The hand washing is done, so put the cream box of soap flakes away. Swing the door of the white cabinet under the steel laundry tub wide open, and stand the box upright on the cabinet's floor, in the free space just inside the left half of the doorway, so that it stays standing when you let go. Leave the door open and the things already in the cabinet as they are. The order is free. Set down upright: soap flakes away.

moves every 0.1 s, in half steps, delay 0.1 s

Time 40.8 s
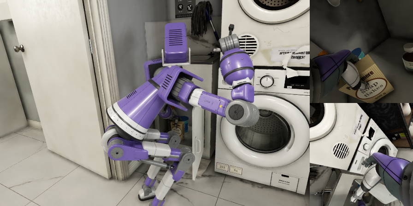C520 R585539522473518595588545516096t515488623i521606624m504606625r487607622e574580427 L538725705509598516447518417050t516488624i521423625m504423625r487423621e500641621

L500498500
hold
hold
L499502502t500484498i500509499m500504499
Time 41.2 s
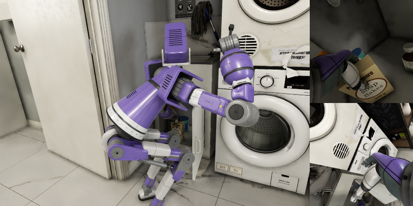C520 R585539522473518595588545516096t515488623i521606624m504606625r487607622e574580427 L538725705509598516447518417050t515488624i521423625m504423625r487423621e499641621

Lt500495500i500503500m500501500
Lt500501500i500499500m500499500r500499500
L500500500t500501500i500499500m500499500r500498500
L498498499t500502500i500498500m500498500r500497500
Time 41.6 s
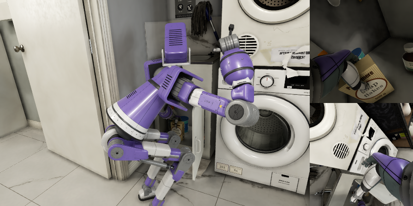C520 R585539522473518595588545516096t515488623i521606624m504606625r487607622e574580427 L538725706509598516447518417053t515490624i521422625m504422625r487422621e500640622

L501494498t500502500i500498500m500498500r500497500
L501476498t500505500i500493500m500493500r500493500
L501454498t500509500i500488500m500488500r500488500
L498428499t500513500i500484500m500484500r500485500
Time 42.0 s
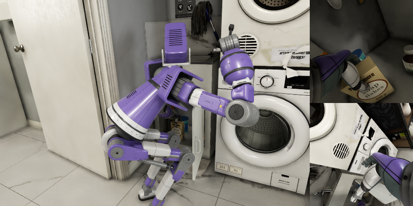C520 R585539522473518595588545516096t515488623i521606624m504606625r487607622e574580427 L538722705509598516447518417061t515493625i521417626m504417626r487417622e498642619

L493414492501500498500t500509500i500489500r500488500
L479420469504500498500t500504500e466522436
L467434445505502496500e455522420
L458452430505504496500r501500500
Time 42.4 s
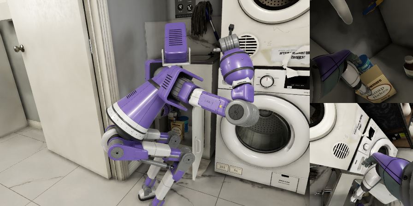C520 R585539522473518595588545516096t515488623i521606624m504606625r487607622e574580427 L535705701510598517447520418085t515504625i521403626m504404626r487403622e492646608

L454464425506506495500
L459470428505504494500
L463474434504504495500
L470480447504504495500
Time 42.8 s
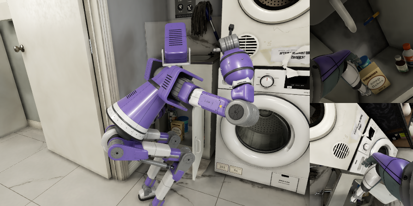C520 R585539522473518595588545516096t515488623i521606624m504606625r487607622e574580427 L526697686514597521446526420085t515504625i521403626m504403626r488403622e480648590

L474484458502504497500
L485492476501502498500
hold
L500500500
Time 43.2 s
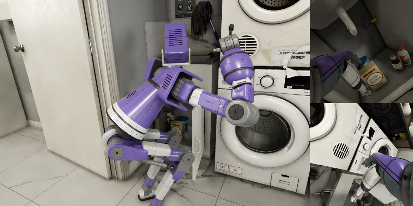C520 R585539522473518595588545516096t515488623i521606624m504606625r487607622e574580427 L521694678516596523445528422085t515504625i521403626m504403626r488403622e473646581

hold
L500500500
hold
hold
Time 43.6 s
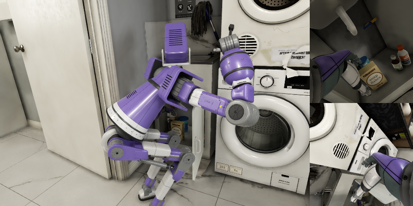C520 R585539522473518595588545516096t515488623i521606624m504606625r487607622e574580427 L521694678516596523444528422085t515504625i521403626m504403626r488403622e472646581

hold
hold
hold
hold
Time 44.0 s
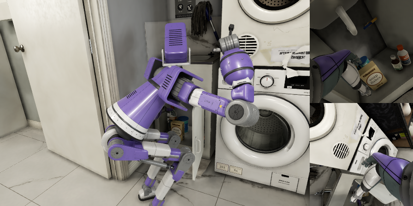C520 R585539522473518595588545516096t515488623i521606624m504606625r487607622e574580427 L522694678516596523444528422085t515504625i521403626m504403626r488403622e472646581

done
